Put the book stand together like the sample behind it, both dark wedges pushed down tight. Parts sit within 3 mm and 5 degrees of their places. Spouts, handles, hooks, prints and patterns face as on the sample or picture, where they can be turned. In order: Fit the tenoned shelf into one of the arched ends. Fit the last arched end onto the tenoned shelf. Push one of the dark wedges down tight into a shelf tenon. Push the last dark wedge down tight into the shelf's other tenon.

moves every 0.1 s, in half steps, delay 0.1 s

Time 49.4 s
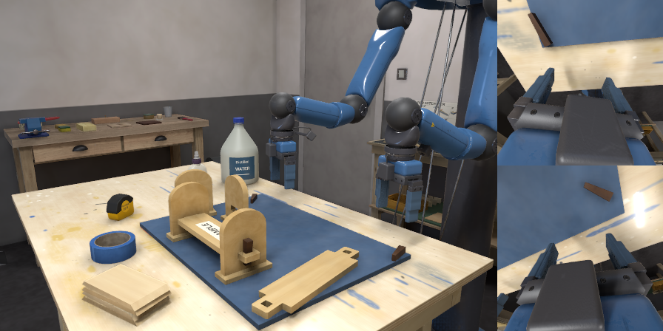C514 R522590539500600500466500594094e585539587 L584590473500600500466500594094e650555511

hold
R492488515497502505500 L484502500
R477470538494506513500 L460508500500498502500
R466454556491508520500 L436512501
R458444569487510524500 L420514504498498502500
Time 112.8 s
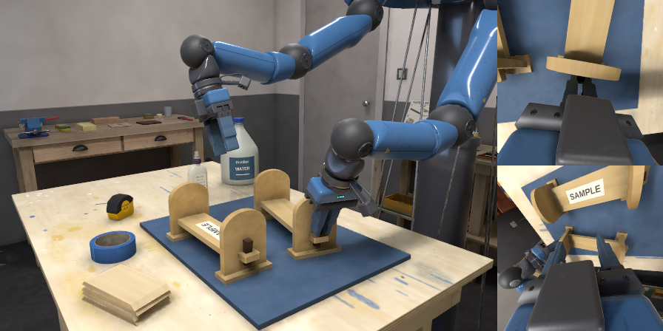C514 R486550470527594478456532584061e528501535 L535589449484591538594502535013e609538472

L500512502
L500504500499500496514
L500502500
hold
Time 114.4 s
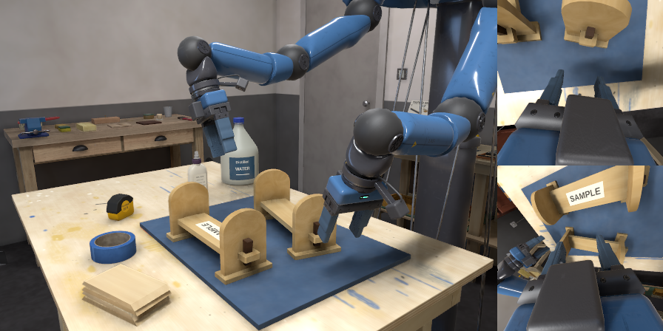C514 R485551469527594478456532584061e528501535 L542583425485592537594501535060e608530458

L506500475
hold
hold
hold
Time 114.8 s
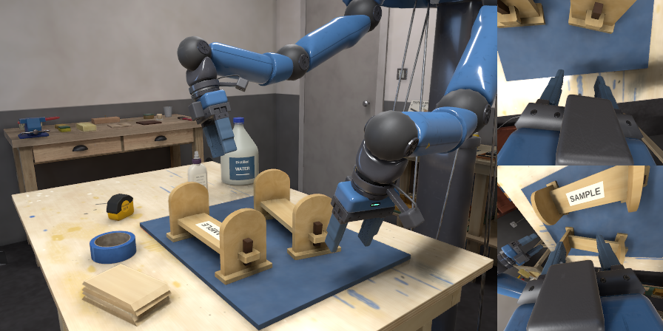C514 R485551469527594478456532584061e528501535 L543583421485592537594501535060e608528456

hold
hold
hold
hold
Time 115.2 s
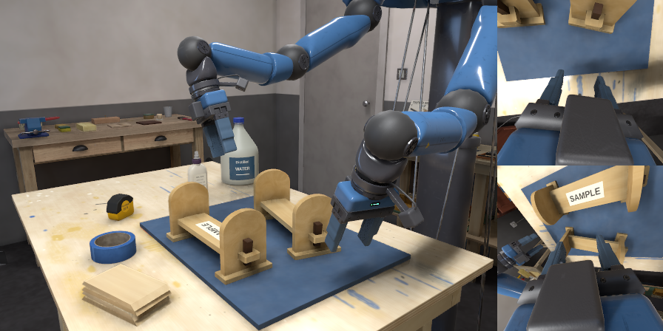C514 R485551469527594478456532584061e528501535 L543584421485592537594501535060e608529456

hold
hold
hold
hold
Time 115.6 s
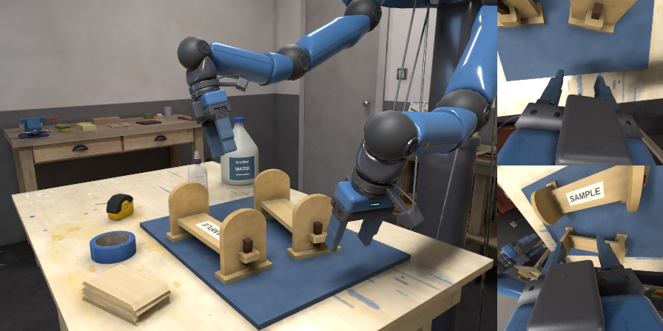C514 R485551469527594478456532584061e528501535 L543584421485592537594501535060e608529456

done
